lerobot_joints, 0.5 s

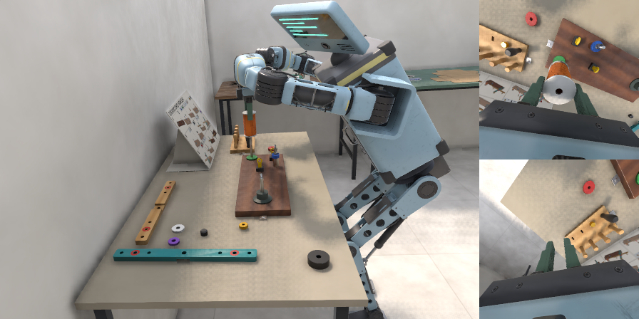R joints 129 71 -78 122 -77 105 -97, 411 -340 211, 0 1 -100, 50 87 1, 20. L joints 135 4 -87 81 102 -96 89, 488 -49 218, 0 1 -100, -18 98 1, 55. Torso joints 342. Base. Camera 420 1377 617, 8 -92 -38, -100 -5 -7
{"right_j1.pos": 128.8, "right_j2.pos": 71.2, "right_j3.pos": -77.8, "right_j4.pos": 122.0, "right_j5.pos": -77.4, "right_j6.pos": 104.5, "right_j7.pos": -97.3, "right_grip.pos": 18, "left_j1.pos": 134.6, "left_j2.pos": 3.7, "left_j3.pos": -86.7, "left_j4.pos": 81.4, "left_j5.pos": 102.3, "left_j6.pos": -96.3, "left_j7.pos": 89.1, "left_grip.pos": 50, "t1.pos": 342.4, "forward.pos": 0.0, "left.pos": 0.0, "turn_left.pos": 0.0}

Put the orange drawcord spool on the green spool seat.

{"right_j1.pos": 128.8, "right_j2.pos": 71.2, "right_j3.pos": -77.8, "right_j4.pos": 122.0, "right_j5.pos": -77.4, "right_j6.pos": 104.5, "right_j7.pos": -97.3, "right_grip.pos": 18, "left_j1.pos": 131.6, "left_j2.pos": 4.1, "left_j3.pos": -88.2, "left_j4.pos": 83.4, "left_j5.pos": 99.6, "left_j6.pos": -93.9, "left_j7.pos": 89.9, "left_grip.pos": 41, "t1.pos": 342.4, "forward.pos": 0.0, "left.pos": 0.0, "turn_left.pos": 0.0}
